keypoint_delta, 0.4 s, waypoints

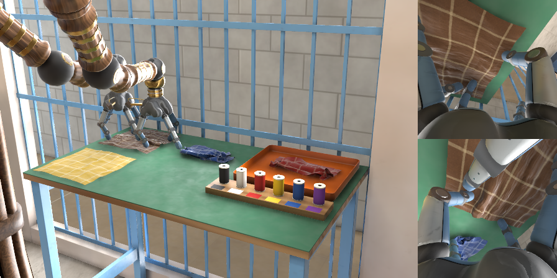R -210 620 1768, 0 100 0, 80 0 60, 87, tips 0 -54 179, 145 0 158, 0 53 178, -145 0 158. L -371 620 1866, 0 100 0, -80 0 -60, 90, tips 0 56 179, 146 0 157, 0 -53 178, -147 0 157. Base. Camera 618, -1 33 94, 100 2 0

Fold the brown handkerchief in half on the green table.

R500501501490499492510499507t500495501i501500499m500508502r499500499 L500500501497501496504501502t500499501i500500500m500494501r501500500 B500500500
